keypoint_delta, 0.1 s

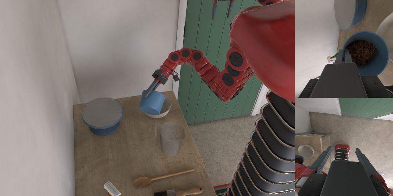R 407 735 1419, 0 100 0, 98 0 21, 80. L -7 951 1006, -60 52 -60, 39 85 34, 7. Camera 2047, 0 69 72, 100 0 0

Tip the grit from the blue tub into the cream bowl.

R500500500500500499500500499 L508516518483469491489478502
